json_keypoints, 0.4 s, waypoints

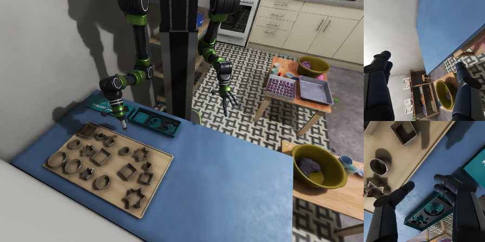R 482 -304 886, 0 0 -100, -94 -33 0, 39, tips 0 -29 146, 12 27 146, -12 27 147. L 422 274 941, 94 14 -32, -31 -5 -95, 126, tips 0 75 145, 12 -74 147, -12 -74 147. Base. Camera 1058 -22 1612, -64 3 -77, 3 100 1
{"right": {"points": [482.5, -304.2, 1005.8, 509.7, -294.3, 885.6, 454.3, -313.9, 885.9], "thumb": [0.0, -28.9, 145.6], "index": [11.5, 27.2, 146.2], "middle": [-11.5, 27.0, 146.8]}, "left": {"points": [309.2, 257.0, 978.9, 398.9, 270.3, 871.6, 444.7, 277.2, 1010.1], "thumb": [0.0, 75.2, 145.4], "index": [11.5, -74.1, 146.5], "middle": [-11.5, -74.1, 146.5]}, "base": [0.0, 0.0, 0.000]}

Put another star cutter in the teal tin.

{"right": {"points": [502.7, -431.3, 993.7, 531.5, -427.6, 873.6, 473.2, -433.8, 873.8], "thumb": [0.0, -28.6, 145.6], "index": [11.5, 27.3, 146.2], "middle": [-11.5, 27.3, 146.9]}, "left": {"points": [309.4, 256.6, 978.9, 399.1, 270.1, 871.6, 444.9, 276.9, 1010.1]}, "base": [0.0, 0.1, 0.000]}
